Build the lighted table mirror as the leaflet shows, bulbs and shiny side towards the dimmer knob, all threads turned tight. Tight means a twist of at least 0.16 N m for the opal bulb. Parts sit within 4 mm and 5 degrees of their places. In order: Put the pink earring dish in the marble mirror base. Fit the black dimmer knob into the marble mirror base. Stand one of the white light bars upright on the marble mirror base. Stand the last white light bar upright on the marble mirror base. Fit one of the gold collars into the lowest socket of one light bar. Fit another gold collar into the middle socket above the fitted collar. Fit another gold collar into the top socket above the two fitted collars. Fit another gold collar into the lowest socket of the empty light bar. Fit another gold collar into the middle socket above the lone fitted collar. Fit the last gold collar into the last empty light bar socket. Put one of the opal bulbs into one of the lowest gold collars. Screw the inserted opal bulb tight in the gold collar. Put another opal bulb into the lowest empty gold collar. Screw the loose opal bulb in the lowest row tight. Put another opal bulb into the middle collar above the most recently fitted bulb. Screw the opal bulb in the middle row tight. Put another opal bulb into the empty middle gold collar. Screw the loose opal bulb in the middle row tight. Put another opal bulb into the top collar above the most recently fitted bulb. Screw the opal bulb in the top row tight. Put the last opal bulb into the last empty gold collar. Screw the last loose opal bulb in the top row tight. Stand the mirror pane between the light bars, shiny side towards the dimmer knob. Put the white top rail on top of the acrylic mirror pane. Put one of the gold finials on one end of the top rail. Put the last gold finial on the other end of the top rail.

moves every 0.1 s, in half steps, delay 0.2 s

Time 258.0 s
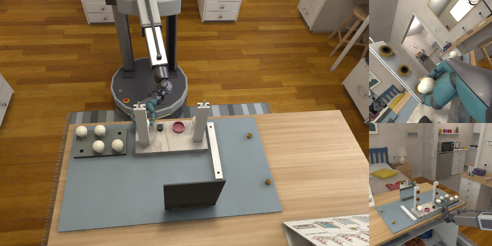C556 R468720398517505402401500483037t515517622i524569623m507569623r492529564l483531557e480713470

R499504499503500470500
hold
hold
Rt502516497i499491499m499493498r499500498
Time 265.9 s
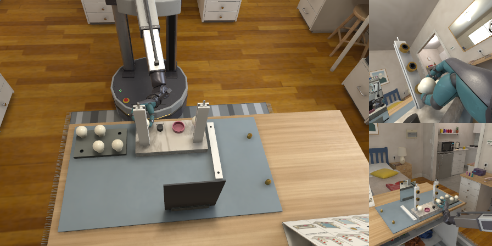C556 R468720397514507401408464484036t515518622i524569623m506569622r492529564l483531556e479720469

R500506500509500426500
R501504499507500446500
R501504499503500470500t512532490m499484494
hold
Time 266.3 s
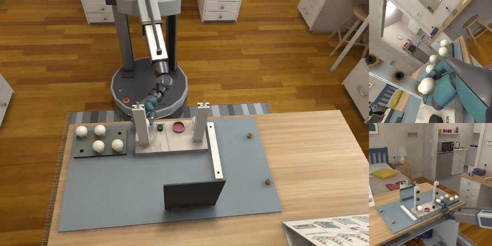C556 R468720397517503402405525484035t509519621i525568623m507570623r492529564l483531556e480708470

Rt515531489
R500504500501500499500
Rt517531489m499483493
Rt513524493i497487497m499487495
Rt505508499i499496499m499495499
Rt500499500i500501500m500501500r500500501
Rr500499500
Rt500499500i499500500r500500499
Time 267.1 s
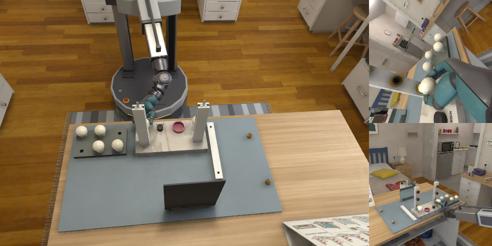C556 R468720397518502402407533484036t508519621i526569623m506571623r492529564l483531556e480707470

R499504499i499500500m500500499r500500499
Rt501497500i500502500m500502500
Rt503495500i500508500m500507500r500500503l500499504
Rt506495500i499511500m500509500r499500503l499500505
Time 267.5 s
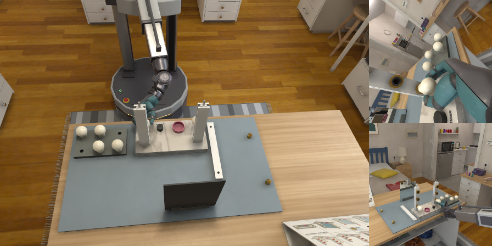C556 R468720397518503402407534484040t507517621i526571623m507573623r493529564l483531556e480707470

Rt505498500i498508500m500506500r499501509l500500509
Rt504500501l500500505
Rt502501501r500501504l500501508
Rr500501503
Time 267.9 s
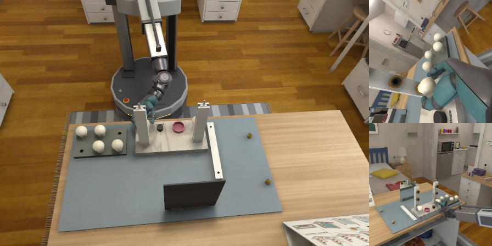C556 R468720397518503402407534484053t513513621i524581623m507581623r492529571l482531563e480707470

Rt501501500r500501503l500502505
Rr499501503l500501502
Rl500501502
Rr500500501
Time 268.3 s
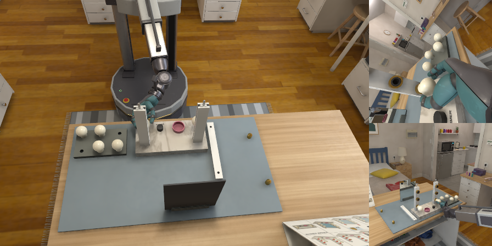C556 R468720397518503402407534484053t514513622i524581623m507581623r492531576l482532569e480707470

hold
Rl501500501
Rl501500501
R499504501t500498500i500502500m499502500l501500501
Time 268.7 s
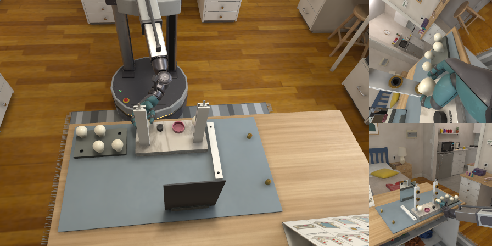C556 R468720397518503402407534484052t515514622i524581623m507581623r492531578l482532570e480707470

R495504520t500494500i500506500m499506500
R490500540499498504500t500491500i500509500m500509500
R481486546495492517500
R474472536492486531500
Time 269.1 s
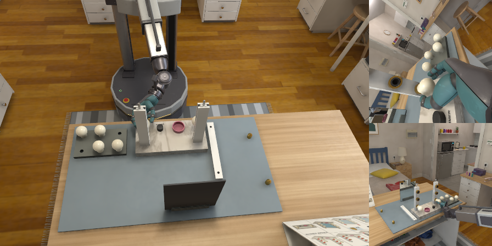C556 R467720401518503402407533484060t515510622i524585623m506585623r492531578l482532571e478707475

R475464515487478548500
R477462498485474563500
R480466489486472567500
R481470488488472568500
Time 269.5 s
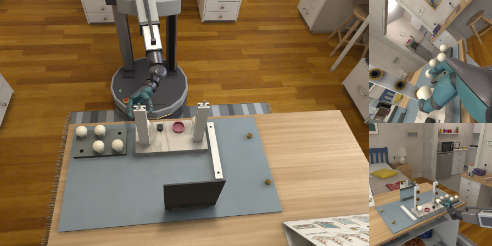C556 R463713407529502404405504471070t515505622i524590623m507590623r492531578l482532571e468708482

R481474485488474571500
R483478483486476570500
R480480481485476568500
R478482479485474568500
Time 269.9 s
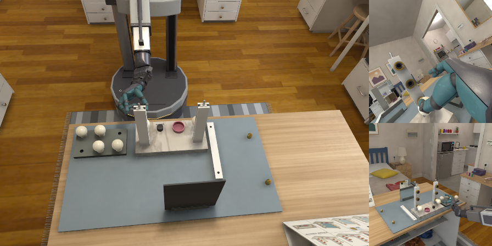C556 R459706405544514411423454455071t515505622i524590623m507590623r492531578l482532571e454709480

R478484479488474568500
R477484478488472568500
R475488477489468567500
R474492475493464565500
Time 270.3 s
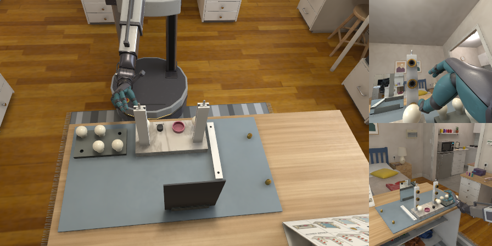C556 R455702401549529418465420451071t515505622i524590623m507590623r492531578l482532571e437705473

R470498477500464564500
R464504477507464562500
R458508477516464562500
R454510476524464562500
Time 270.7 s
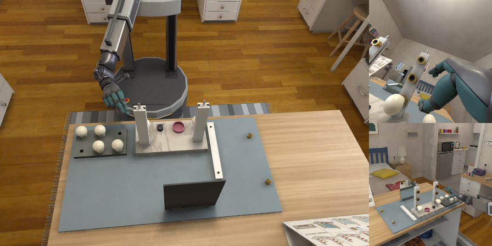C556 R450701397549551429520415452071t515505622i524590623m507590623r492531578l482532571e419695462

R448512476536468561500
R444516477543472560500
R443518482550478558500
R443520485552486555500
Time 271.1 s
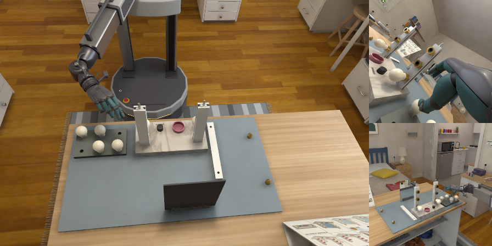C556 R439704394533582454566445448071t515505622i524590623m507590623r492531578l482532571e407676445

R446518487548494548500
R452518490541500541500
R469526492526500528500
R486534495515500514500
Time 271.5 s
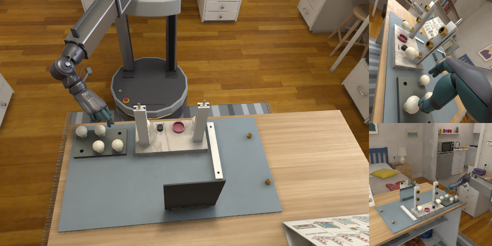C556 R426708392501599489582493444071t515505622i524590623m507590623r492531578l482532571e407663428

R496534499
R499528499
R501516499
hold
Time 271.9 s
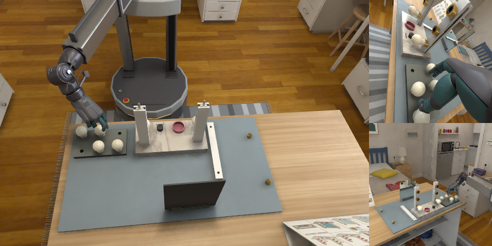C556 R422714392491600499582507443071t515505622i524590623m507590623r492531578l482532571e407666425

hold
R500504497
R500508497t500502500i500499500m500498500
R500520497t500505500i500496500m500495500
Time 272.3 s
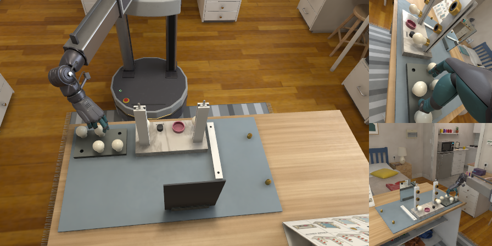C556 R422715392491600499582506443071t515505622i524590623m507590623r492531578l482532571e408667425

R498532496i500495500
R498542496t500504500i500494500m500495500
R500544497i500493500m500495500
R500538497t500502500i500493500m500495500
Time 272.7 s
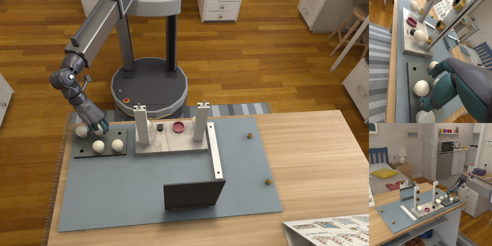C556 R422720391491600499582506443061t515509622i524585623m507585623r492531578l482532571e407672424

R500532497t500502500i500493500m500495500
Rt500503500i500494500m500495500
Rt500504500i500495500m500495500
Rt500504500i500496500m500495500
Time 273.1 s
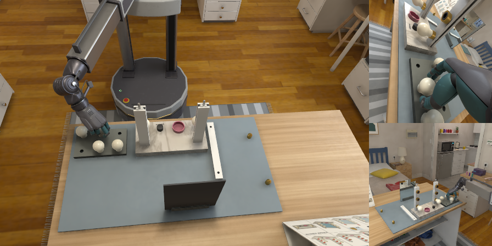C556 R423726391492600499582506443050t515512622i524576623m507579623r492531578l482532571e407677424

R499504499t500504500i500496500m500495500
Rt500504500i500496500m500495500
Rt500504500i500496500m500495500
Rt500499500i500501500m500495500
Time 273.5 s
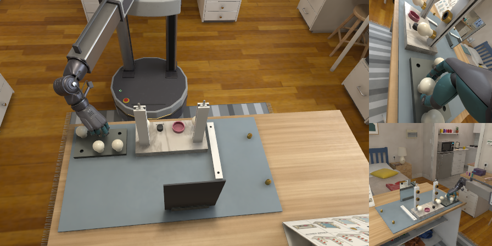C556 R422726391491600499582506443041t515516622i524572623m506573623r492531578l482532571e407677424

Rt500503499i500499500m500499500
Rt501513497i499495499m500496498r500500497l500500498
Rt502522495i499490498m499493497r500499496l501499496
Rt502521495m499491497r500499496l502499496
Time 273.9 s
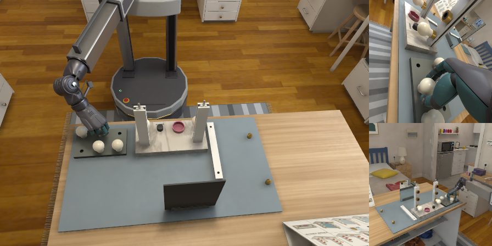C556 R422726391491600499582506443039t515517622i524571623m507571623r492531578l482532570e407677424

Rt502521495i499490498m500490497r500499496l502500496
Rt502521495m500490497r500499496l502500496
Rt502522495i499490498r500499496l501499496
Rr500499496l501499496
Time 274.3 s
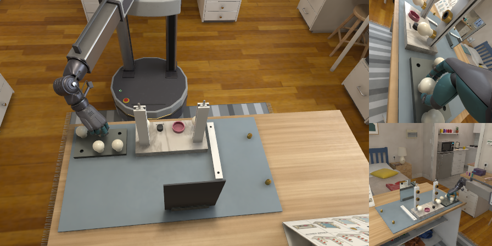C556 R422726391491600499582506443037t515518622i524570623m506570622r492530573l483531564e407677424

R501498499t502523494i498489498r500499496l500499496
R501478499m500490497r500499496
R506460500497494500500t502524494m500489497r500499496l500500498
R518454504486482503500r500499496l500501498
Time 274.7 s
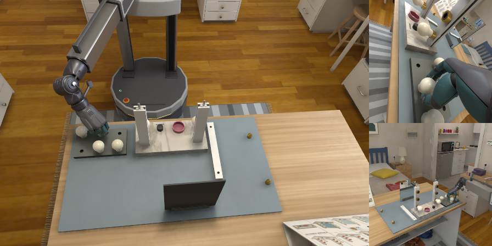C556 R422724391491600499582507443037t515518622i524570623m506570622r492529569l483530559e408675425

R534460510473466508500
R553480517459450511500
R566500521447440516500r500501498
R566504524440444517500
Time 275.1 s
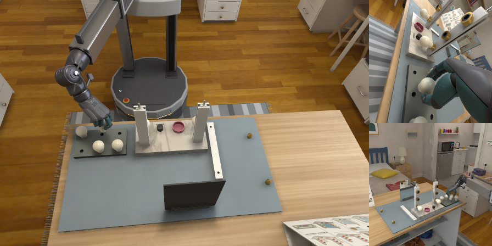C556 R430715393489597477593502464036t515519622i523570623m507570623r492528566l483531557e413668431

R559500523438450519500
R550494526440454523500m499489496r499501498
R547488528441458527500
R543484530441460533500
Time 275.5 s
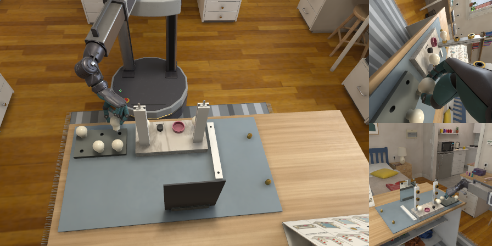C556 R443714397493574434599510500036t515519622i523570623m506570623r492529565l483531557e423673448

R540482533440464537500
R542484534442470535500
R546486536442474538500
R548488537443480540500
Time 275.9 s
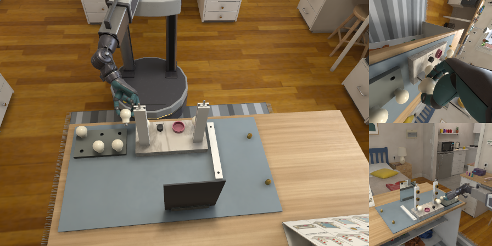C556 R453708404499537407591539515036t515519622i523570623m506570623r492529564l483531557e432676465

R549490538446488540500
R546490536452492539500
R537492524461494535500
R525494497475498523500
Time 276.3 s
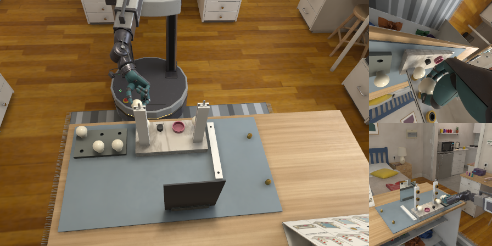C556 R464703412504498400573568502036t515519622i523570623m506570623r492529564l483531557e444681482

R513500474489500512500
R505502469
R502502477499498501500
R500504489
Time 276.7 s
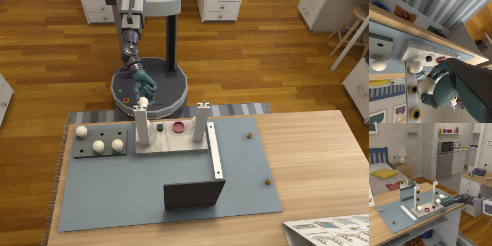C556 R468702409506487401565576494036t515519622i523570623m506570623r492529564l483531557e449683481

R498504496
Rt501523494i499489498l501500500
hold
R498504493
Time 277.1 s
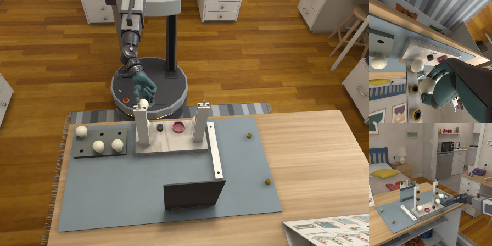C556 R468702408507487401565576494036t515519622i523570623m506570623r492529564l483531557e449683480

R499504477
R499504466501502501500
R501504467
R501502473
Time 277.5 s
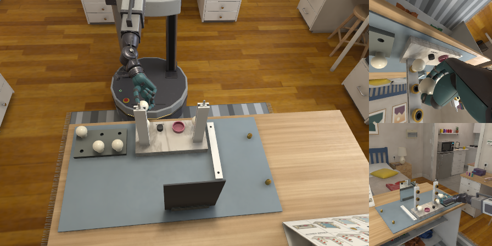C556 R468702404506487401564576494036t514519622i524570623m506570623r492529564l483531556e449683476

R499502477501500499500
R500500483503500500500
R500498486506500500500
R501496487507500501500
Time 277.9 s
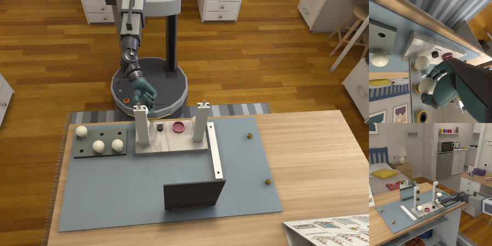C556 R468702399506488401564576495036t514518622i524570623m506570623r492529564l483531556e450683471

R500500489506500500500
hold
hold
hold
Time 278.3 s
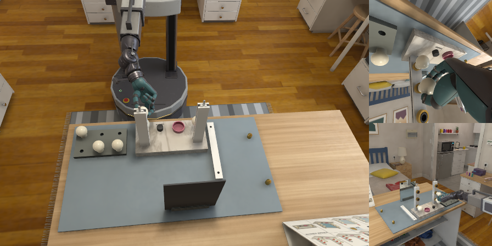C556 R468701398506491401564576497036t514518622i524569623m506570623r492529564l483531556e450681469

R498504496502498480500
R498504496506498456500
R501502496508500430500
R503502497506502409500t505524494
R501502499506504398500
